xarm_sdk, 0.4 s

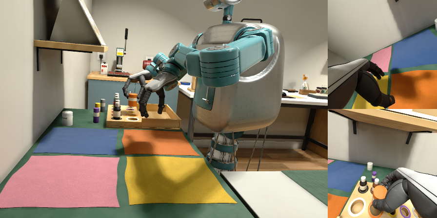R 432 -110 924, 17 47 -87, 94 -34 0, 34, tips 15 22 124, 21 71 125, 4 71 125. L 402 203 930, 0 0 -100, -82 -57 0, 60, tips 15 -10 124, 21 -85 125, 4 -84 125. Base. Camera 570 1006 1131, -24 -94 -22, -97 23 9
right.set_servo_cartesian([432.3, -110.2, 923.6, 179.9, -30.0, 70.1])
right.set_gripper_position(297)
right.move_thumb(15.2, 22.2, 124.1)
right.move_index(21.5, 70.6, 125.2)
right.move_middle(3.8, 70.9, 125.0)
left.set_servo_cartesian([401.7, 202.9, 930.3, -179.9, 0.1, -55.1])
left.set_gripper_position(528)
left.move_thumb(14.9, -9.7, 124.4)
left.move_index(20.9, -84.5, 125.3)
left.move_middle(4.3, -84.3, 125.3)
base.move(0.0, 0.0, 0.0)

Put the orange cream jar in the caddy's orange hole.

right.set_servo_cartesian([432.0, -110.3, 889.7, 180.0, -30.0, 70.1])
right.set_gripper_position(168)
right.move_thumb(16.2, 35.1, 121.3)
right.move_index(21.1, 62.1, 123.4)
right.move_middle(4.0, 65.4, 123.4)
left.set_servo_cartesian([401.7, 203.0, 930.0, -179.9, 0.1, -55.1])
left.set_gripper_position(530)
left.move_thumb(15.1, -9.7, 124.4)
left.move_index(20.9, -84.7, 125.3)
left.move_middle(4.3, -84.1, 125.3)
